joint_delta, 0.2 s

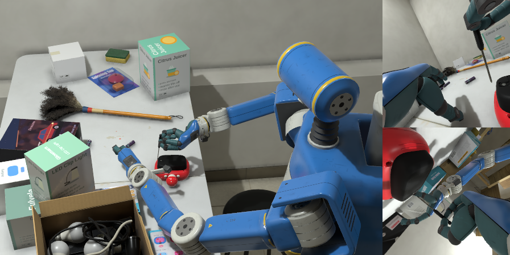R joints -15 68 -6 120 1 13 -30, 533 -304 150, 100 0 -2, 0 100 2, 0, tips 19 35 107, 19 54 108, 7 45 64. L joints 63 3 -68 55 9 -9 71, 635 -289 50, 21 -62 -76, -65 49 -58, 85, tips 15 3 124, 21 -97 125, 4 -97 125. Torso joints 503. Base. Camera 263 1216 1363, 8 -79 -60, -99 -11 0

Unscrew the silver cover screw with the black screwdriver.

R497316515606433206423501t499503499i501496498m500499501 L500499500499500501500501t500500500i500500500m500500500 B500500500
